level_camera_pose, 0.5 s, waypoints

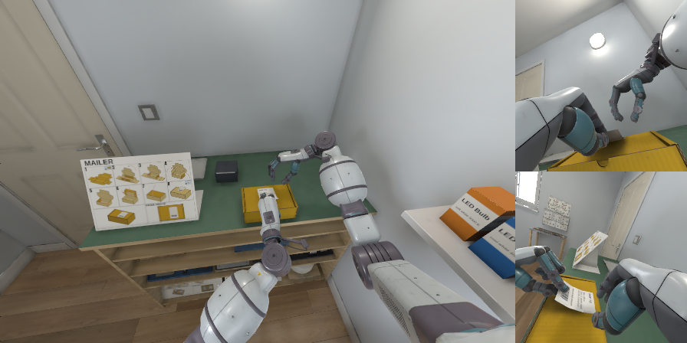R 97 514 594, -34 92 -17, -92 -30 23, 30, tips 21 33 153, 30 83 154, 6 83 155. L 47 538 493, 1 48 88, 29 84 -46, 0, tips 22 -46 153, 25 -62 154, 9 -55 79. Base. Camera 1530, 0 62 78, 100 0 0
R524628399466592483408470523030t500500500i500500500m500500500 L512635373501548588529584454000t500500500i500500500m500500500 B500500500

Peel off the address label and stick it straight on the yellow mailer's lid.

R510634394498600499400498496030m500499500 Lt503490497i500500499
